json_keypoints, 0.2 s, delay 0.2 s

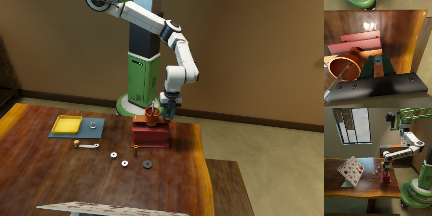R 404 459 154, 0 0 -100, -59 80 0, 27. Base. Camera 1128 752 800, -72 -33 -61, -49 87 11
{"arm": {"points": [404.2, 458.7, 274.1, 417.9, 440.0, 154.1, 390.2, 477.5, 154.1]}, "base": [0.0, 0.0, 0.000]}

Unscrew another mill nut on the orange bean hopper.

{"arm": {"points": [404.2, 459.1, 273.7, 425.0, 458.4, 153.7, 383.2, 459.5, 153.7]}}
